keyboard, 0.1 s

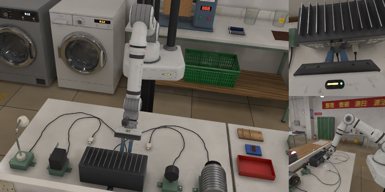R -29 943 918, -10 78 -62, -99 0 16, 19. Camera 998, 3 56 82, 100 -6 0

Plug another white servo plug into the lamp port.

> z12
